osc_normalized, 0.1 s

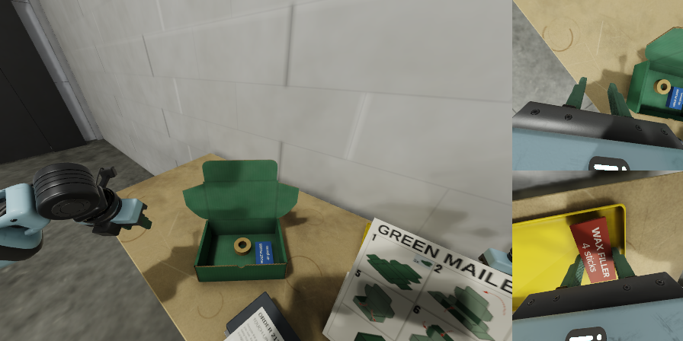R 448 -644 796, 0 0 -100, -55 -83 0, 49. L 531 313 963, 45 3 -89, 4 -100 -1, 40. Base. Camera 207 0 1325, 86 0 -52, 0 -100 0

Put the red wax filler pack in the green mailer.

[0.000, -0.001, 0.007, 0.000, 0.000, 0.000, 0.15, 0.000, 0.000, 0.000, 0.000, 0.000, 0.000, 0.28, 0.000, 0.000, 0.000]
